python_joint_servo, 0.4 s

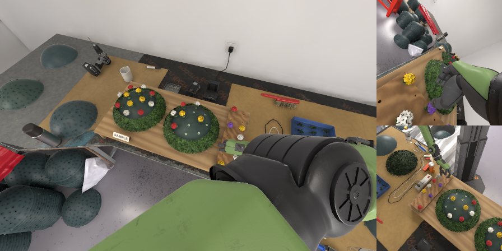R joints -56 54 105 6 5, 236 -355 220, 38 -18 -91, 67 73 14, 41, tips 15 19 125, 24 75 125, 6 75 125, -10 40 66. Torso joints 924. Head -33 60. Camera 106 -37 939, 42 -27 -87, -54 -84 0
arm.servo_j([-0.971, 0.938, 1.839, 0.111, 0.093])
arm.gripper.move(0.041)
arm.move_thumb(0.015, 0.019, 0.125)
arm.move_index(0.024, 0.075, 0.125)
arm.move_middle(0.006, 0.075, 0.125)
arm.move_ring(-0.010, 0.040, 0.066)
torso.move(0.924)
head.move(-0.574, 1.046)

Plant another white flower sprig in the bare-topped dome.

arm.servo_j([-0.989, 0.891, 1.562, 0.468, 0.147])
head.move(-0.572, 1.047)
